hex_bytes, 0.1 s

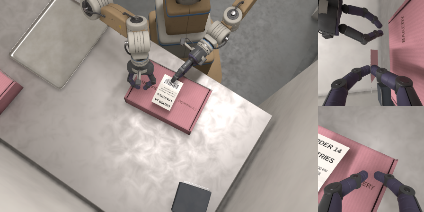R -72 1225 344, -1 94 -35, -99 2 10, 10, tips 0 -13 146, 0 13 146. L 48 1193 361, -69 13 -71, 6 99 12, 0, tips 0 6 145, 0 -6 146. Base. Camera 1360, -1 98 22, 100 1 0

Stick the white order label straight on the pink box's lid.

800800800800800800EB68008008008008008007F484A8168287F1811FFF800800800800800800800800800
